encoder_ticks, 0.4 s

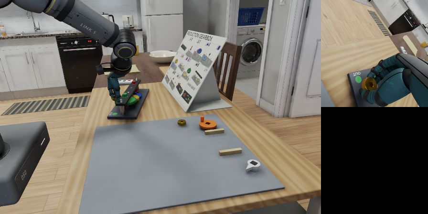R joints 8 27 31 102 28 56 -104, 407 219 93, 0 0 -100, -29 96 0, 21, tips 13 22 104, 21 56 105, 5 55 105. Torso joints 470. Base. Camera 437 -544 363, 15 91 -39, 98 -18 -4
2144,2357,2400,3206,2371,2690,865,21,13,22,104,21,56,105,5,55,105,470,0,0,2048

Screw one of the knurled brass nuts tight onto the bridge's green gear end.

2080,2438,2397,3086,2313,2737,891,6,14,39,99,18,47,103,5,47,102,470,0,0,2048
